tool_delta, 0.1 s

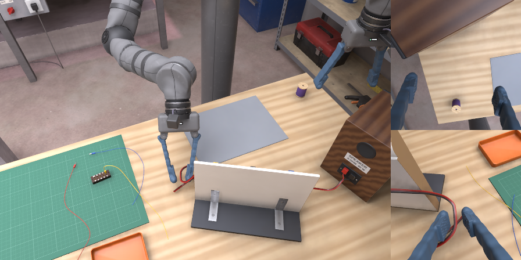R -47 663 397, 2 77 -64, -99 -6 -10, 21. L 376 517 584, 0 100 0, -100 0 -4, 124. Camera 710, -1 77 64, 100 2 0

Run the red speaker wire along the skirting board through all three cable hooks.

R496496485500500500503 L500500500
